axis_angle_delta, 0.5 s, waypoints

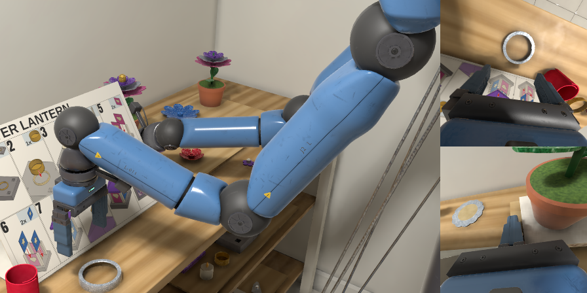R 764 -56 40, 88 -6 -48, -8 -100 -2, 0. L 551 323 88, 0 0 -100, 0 100 0, 94. Base. Camera -2 991 720, 35 -82 -45, -90 -42 7

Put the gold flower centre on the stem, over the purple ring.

right position: -4.3 0.2 -0.2; rotation: 0.25 0.90 0.36 9.1
left position: 0.0 0.0 0.0
base: 0.0 0.0 0.0
